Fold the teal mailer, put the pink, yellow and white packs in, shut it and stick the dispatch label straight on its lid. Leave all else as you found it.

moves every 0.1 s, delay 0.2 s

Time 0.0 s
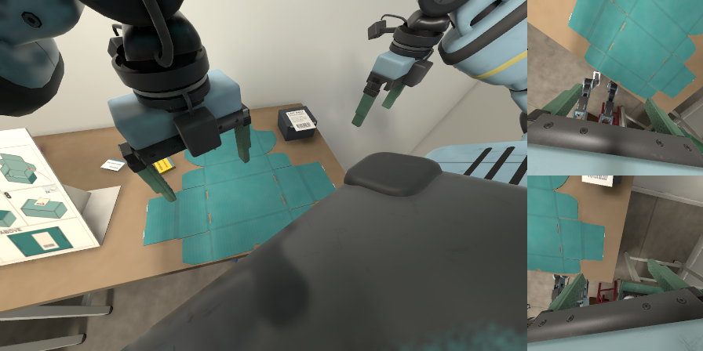C553 R564562345500600499581500559110e625541311 L479552293500600500580500559110e415509252

hold
R500497500 L500497500
R500490500e500492500 L500490500e501501503
R500481500501500501500e500484499 L501481499501500501500e502499504
R500474500e500478499 L501474499e504492502
R500477499e500480500 L500477499e503488500
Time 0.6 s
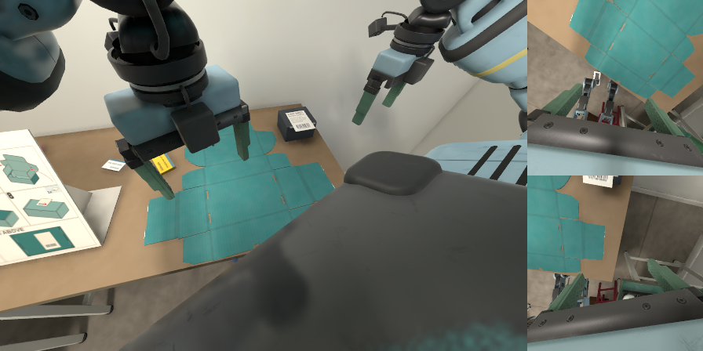C553 R564561345500600500581500559110e624542312 L478551294500600500580500559110e414512253

R500482499e500483500 L500482500e502488499
R500486500e501484498 L500486500e502489499
R501485500e501482498 L501484500e503488498
R500485500501500500500e502482497 L501485500501500500500e503488497
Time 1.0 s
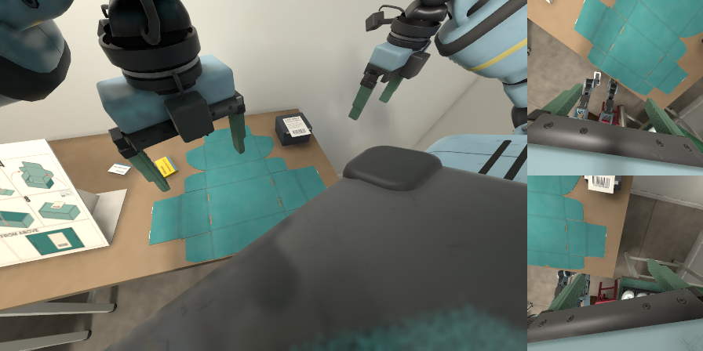C553 R562560347499600500581500559110e622541314 L476550296500600501580500560110e414515256

R500485500e502481498 L500486500e502488497
R500487500500500500500e502481497 L500487500e503488496
R500487500e502479497 L500487501e504488496
R500488501499500500500e502476496 L500489501499500500500e504490496
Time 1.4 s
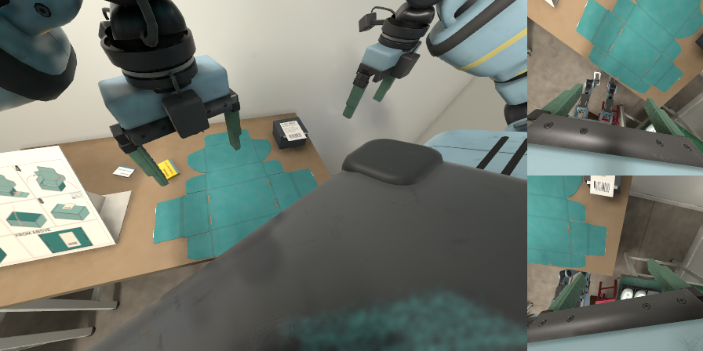C553 R560561351499600501581500559110e620541317 L474551299500600502580499560110e413517258

R500494501499500499500e503476496 L499495501499500499500e503494495
R500501501499500499500e501488498 L499501501499500499500e502501496
hold
hold
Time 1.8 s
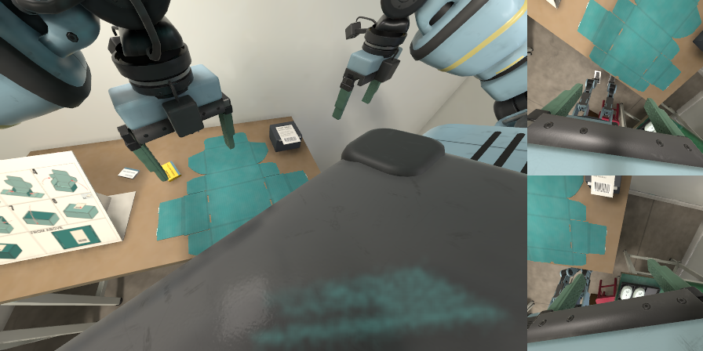C552 R556566356500600500581500559110e618540320 L470556304500600501580499560110e410522261

hold
R500499499
hold
L501500500500500499500
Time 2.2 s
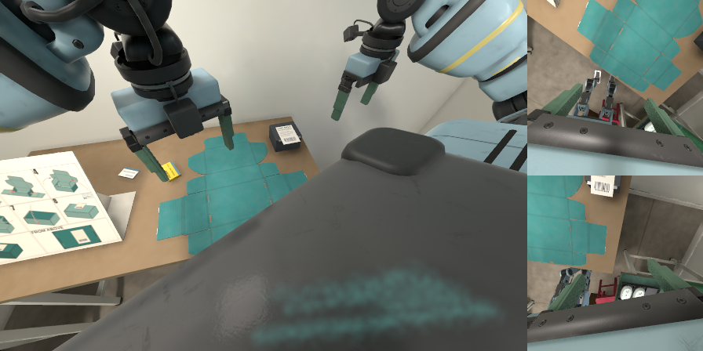C553 R556567356500600499581500559110e618539320 L470557304500600500580499560110e410523261

L504501499499499497500
L507502498499498495500
L509503497499497494500e496502498
L511503496498496492500e496501498
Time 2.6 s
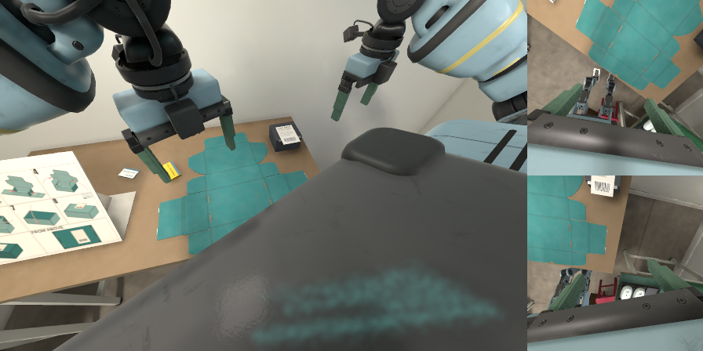C553 R556567356500600499581500559110e618539320 L471557304503600500580498560110e410523261

L514502496497495489500e495504498
L517502495497494487500e494507498
L520501494496493486500e493508497
L522500493494491484500e493509497
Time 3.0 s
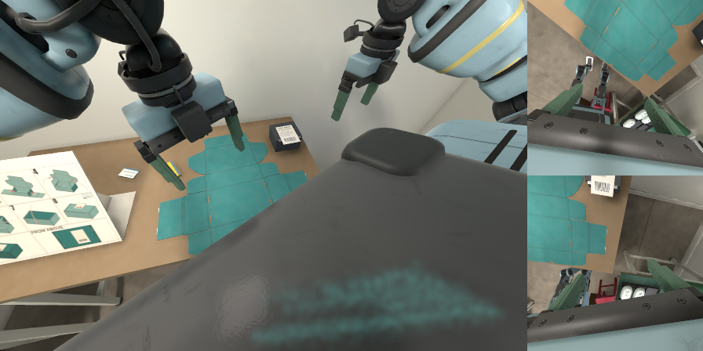C553 R556567356500600499581500559110e618539320 L477558302517598497574489566110e409525260

L524498492493490482500e492509496
L525495491492489481500e491511496
L526491491490488480500e491512496
L526488492488486479500e491513495
